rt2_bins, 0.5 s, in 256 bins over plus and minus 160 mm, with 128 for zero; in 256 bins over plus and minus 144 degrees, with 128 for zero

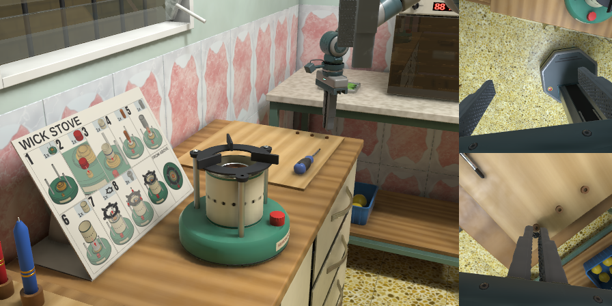R 340 -597 906, 0 0 -100, 34 -94 0, 10. L 436 272 1319, 0 0 -100, 0 -100 0, 128. Base. Camera 563 993 1455, 6 -92 -38, -100 -6 0

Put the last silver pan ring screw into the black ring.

0 150 183 171 128 128 148 241 128 128 128 128 128 128 0 128 128 128
